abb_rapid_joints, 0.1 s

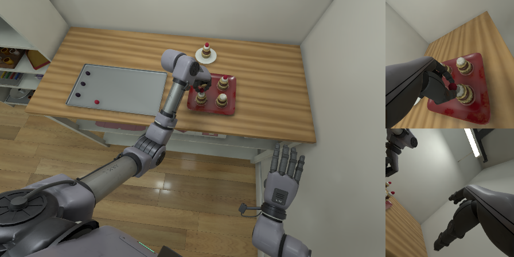R joints -29 20 141 162 12 -162, 416 -173 1003, 90 -3 -43, 42 30 86, 96, tips 15 -12 123, 26 105 124, 5 106 125, -16 106 122, -40 102 103. L joints 33 -1 88 21 -90 -33, 615 193 901, 0 0 -100, -77 64 0, 5, tips 15 -33 124, 22 -63 125, 5 -44 69, -12 -41 61, -27 -38 56. Torso joints 437. Base. Camera 210 26 1524, 32 17 -93, 46 -89 0
T_ROB_R: MoveAbsJ [-29.1,20.0,141.0,162.1,11.9,-162.0], vmax, fine, tool0;
T_ROB_R: g_MoveTo 96.0;
T_ROB_R: Set_thumb [15.0,-12.1,123.1];
T_ROB_R: Set_index [25.9,105.5,124.4];
T_ROB_R: Set_middle [5.0,106.4,125.3];
T_ROB_R: Set_ring [-16.1,106.2,121.7];
T_ROB_R: Set_little [-39.7,102.0,103.2];
T_ROB_L: MoveAbsJ [32.5,-1.4,88.0,21.2,-90.2,-33.5], vmax, fine, tool0;
T_ROB_L: g_MoveTo 5.4;
T_ROB_L: Set_thumb [14.9,-32.8,124.4];
T_ROB_L: Set_index [21.9,-62.7,125.1];
T_ROB_L: Set_middle [5.0,-43.7,68.7];
T_ROB_L: Set_ring [-11.5,-41.2,61.3];
T_ROB_L: Set_little [-27.3,-38.3,55.6];
Set_torso [437.3];
Set_base [0.0,0.0,0.0];

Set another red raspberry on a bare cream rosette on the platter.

T_ROB_R: MoveAbsJ [-29.1,20.0,140.9,162.2,11.9,-162.1], vmax, fine, tool0;
T_ROB_R: Set_index [25.9,105.4,124.4];
T_ROB_R: Set_middle [5.0,106.3,125.3];
T_ROB_R: Set_ring [-16.1,106.2,121.8];
T_ROB_L: MoveAbsJ [31.7,-1.4,86.8,21.2,-88.3,-34.3], vmax, fine, tool0;
T_ROB_L: g_MoveTo 0.0;
T_ROB_L: Set_thumb [15.8,-36.6,123.5];
T_ROB_L: Set_index [21.9,-59.5,124.2];
T_ROB_L: Set_middle [5.0,-43.7,69.4];
T_ROB_L: Set_ring [-11.4,-41.3,61.3];
T_ROB_L: Set_little [-27.0,-38.4,55.5];
